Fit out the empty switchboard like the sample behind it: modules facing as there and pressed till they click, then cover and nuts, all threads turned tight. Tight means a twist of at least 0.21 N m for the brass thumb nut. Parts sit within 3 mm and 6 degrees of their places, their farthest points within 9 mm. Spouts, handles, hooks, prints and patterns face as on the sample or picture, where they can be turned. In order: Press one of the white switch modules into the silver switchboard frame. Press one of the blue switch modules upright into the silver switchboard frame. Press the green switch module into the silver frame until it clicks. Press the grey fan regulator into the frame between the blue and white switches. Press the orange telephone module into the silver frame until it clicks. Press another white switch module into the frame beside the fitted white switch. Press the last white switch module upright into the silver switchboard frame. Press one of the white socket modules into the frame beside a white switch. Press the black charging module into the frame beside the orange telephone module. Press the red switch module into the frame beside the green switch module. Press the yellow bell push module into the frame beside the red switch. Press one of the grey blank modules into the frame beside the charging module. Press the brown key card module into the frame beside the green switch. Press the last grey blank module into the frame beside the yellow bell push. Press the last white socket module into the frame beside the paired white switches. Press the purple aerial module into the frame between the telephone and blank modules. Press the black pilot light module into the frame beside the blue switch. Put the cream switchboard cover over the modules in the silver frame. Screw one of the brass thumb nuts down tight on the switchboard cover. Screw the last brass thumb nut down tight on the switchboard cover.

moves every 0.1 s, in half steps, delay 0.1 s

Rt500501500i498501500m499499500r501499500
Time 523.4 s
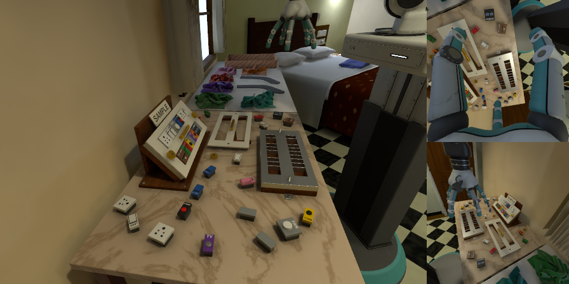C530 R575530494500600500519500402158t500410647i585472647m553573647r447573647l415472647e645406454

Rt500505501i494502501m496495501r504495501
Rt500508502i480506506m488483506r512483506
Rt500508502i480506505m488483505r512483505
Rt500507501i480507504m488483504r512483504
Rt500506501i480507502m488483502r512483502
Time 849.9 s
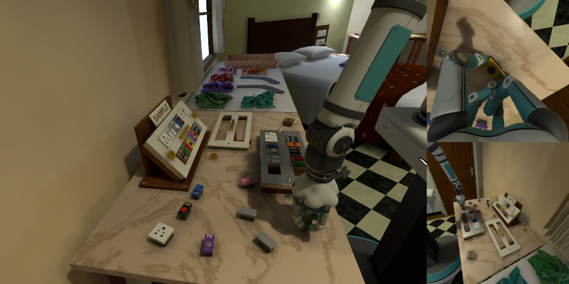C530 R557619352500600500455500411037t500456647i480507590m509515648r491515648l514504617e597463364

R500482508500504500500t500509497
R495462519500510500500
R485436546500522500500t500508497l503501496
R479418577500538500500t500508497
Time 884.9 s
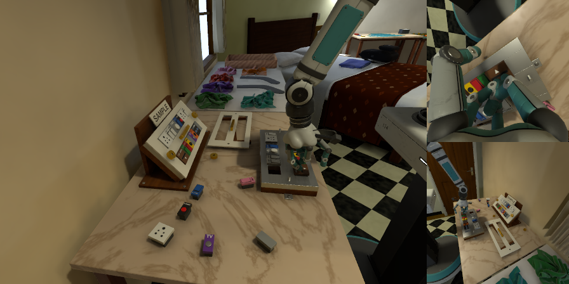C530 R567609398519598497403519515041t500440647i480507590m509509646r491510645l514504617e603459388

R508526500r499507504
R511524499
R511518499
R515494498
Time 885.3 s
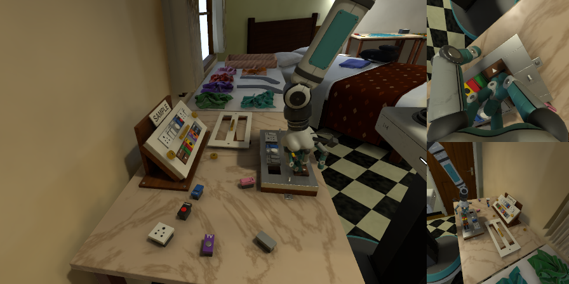C530 R566611399518598497403519515036t500440647i480507590m508504642r491504642l514504617e601460389

R519472499
R512474501
R504486501
hold
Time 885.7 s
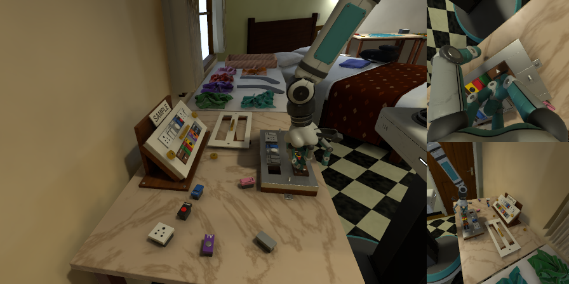C530 R568608398519598497403520515044t500440647i480507590m508512647r490513647l514504617e606458388

hold
hold
hold
R501500502
hold
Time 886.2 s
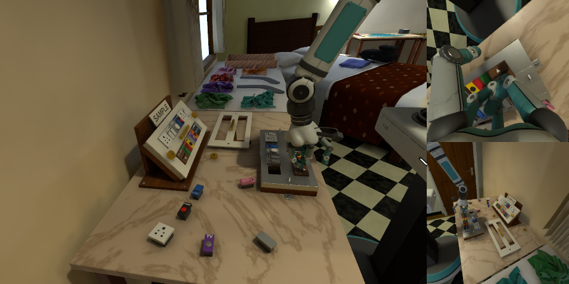C530 R568607398520598497403520515045t500440647i480507590m508512647r490514647l514504617e606458387

R501500502
hold
hold
R497492495499502502500
R488486482499506502500
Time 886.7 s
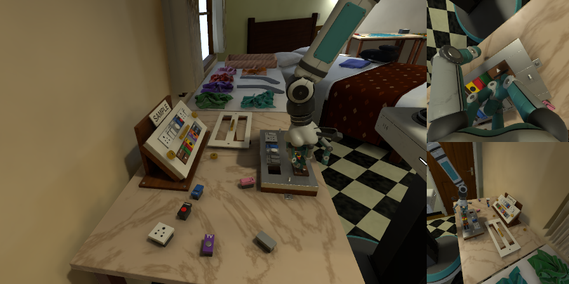C530 R568607399520598497403520515045t500440647i480507590m508512647r490514647l514504617e605458388

R468482458501516504500
R447480434502524507500
R432486413502532509500
R423494402503536511500
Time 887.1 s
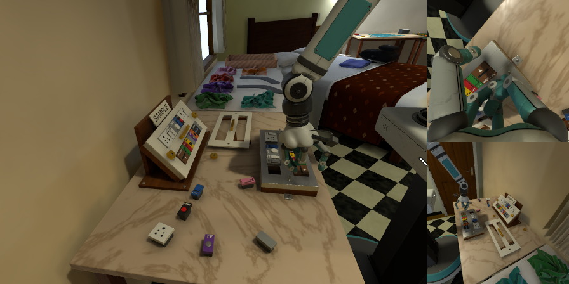C530 R559603387515599496406516529045t500440647i480507590m508512647r490514647l514504617e606457384

R418506397503538511500
R419514395503538511500
R418522397504538509500
R420526399504538509500
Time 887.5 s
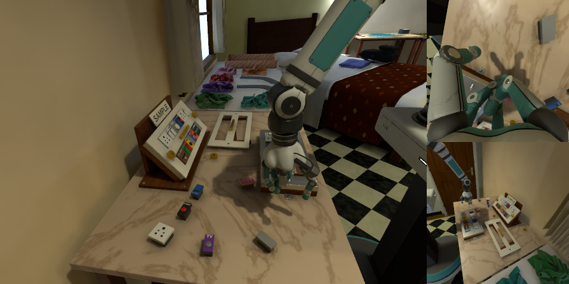C530 R540605364507600497417507555045t500440647i480507590m508512647r490514647l514504617e599461374

R428528408504534509500
R440526424504528507500
R461520452503518505500
R482512476501508504500
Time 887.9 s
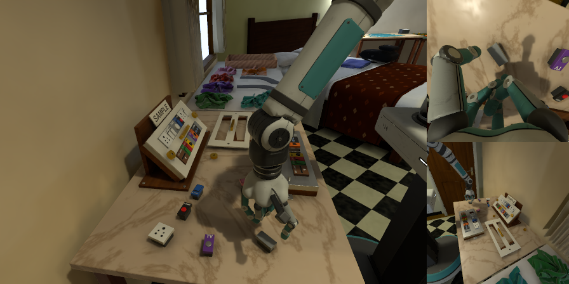C530 R525612345501600500432501574045t500440647i480507590m508512647r490514647l514504617e588469363

R494504492499504504500
hold
hold
hold
hold
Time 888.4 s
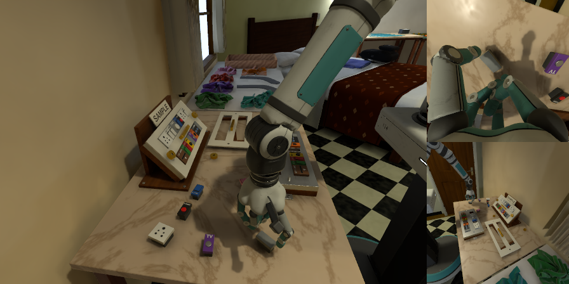C530 R523613343500600500434500575045t500440647i480507590m508512647r490514647l514504617e586472361

R501514502t500501499
R501528502
R502528501
R504518501
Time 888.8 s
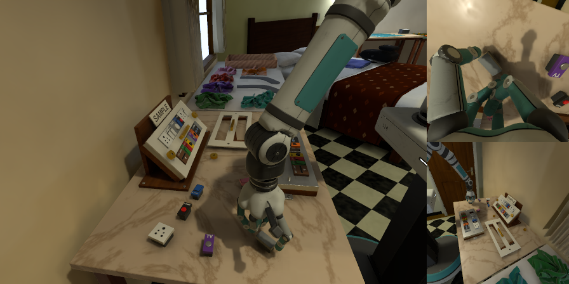C530 R523617343500600500434500575044t500441646i480507590m508512647r490514647l514504617e584473361

R504506501
hold
hold
Rt500506500m500500499r501498499
hold
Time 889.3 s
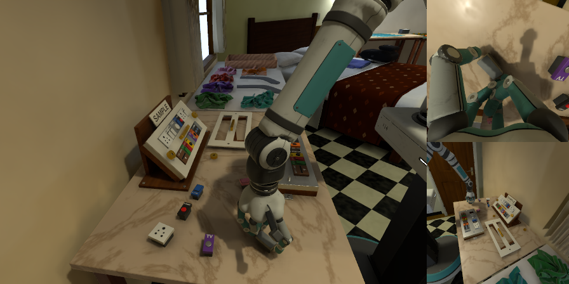C530 R523619343500600500434500575044t500442646i480507590m508512647r490514647l514504617e583475360

Rt500505500
Rt500505500
hold
Rt500504501
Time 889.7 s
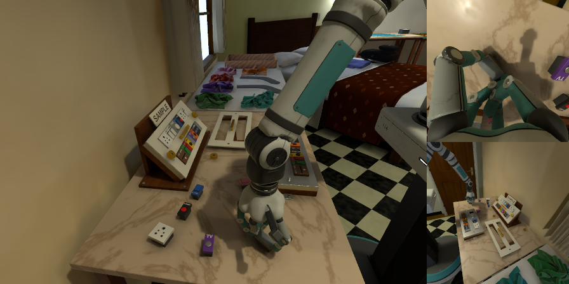C530 R523619343500600500434500575038t500449646i480507590m508512646r491512647l514504617e583475360

Rt500504501
Rt500505500
Rt500507499m500499500
R501500502m500498500r501498500
Rt500507499
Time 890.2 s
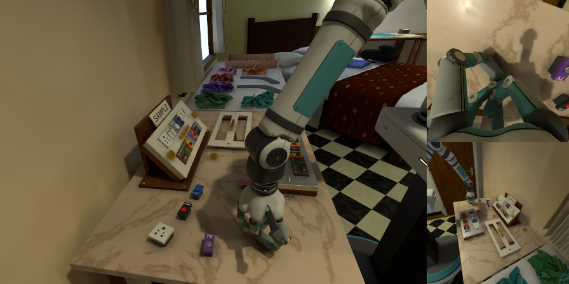C530 R523619343500600500434500575036t500453647i480507590m508513646r491513647l514504617e583475360

Rm501497500
R503498505t500512498m501496500r500497499
R508490517500496500500t500514497m501495499r500496498
R518480534500492500500t500514497m500494498r500495498
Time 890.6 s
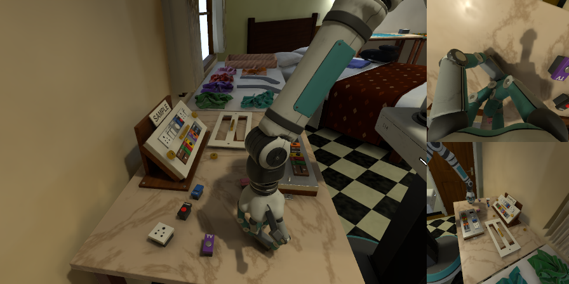C530 R524619343500600500434500575035t500454647i480507590m509513648r492513648l514504617e583475361

R535462563500486500500t500514497m499492497r499493497
R550450592500478500500r499491497
R557446611500474500500t500514496r500490496
R561446618500472500500
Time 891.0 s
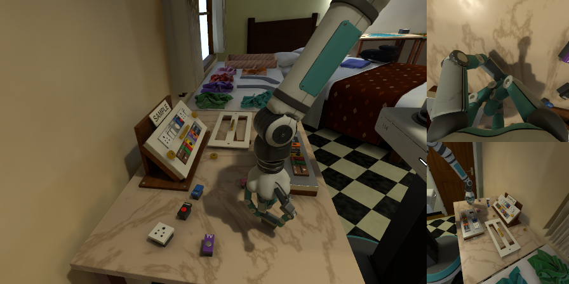C530 R530611357500600500426500567035t500456647i480507590m509514648r491514648l514504617e590467368

R563450621502472499500
R563456621502470499500
R562472623502470499500
R564486623502472499500
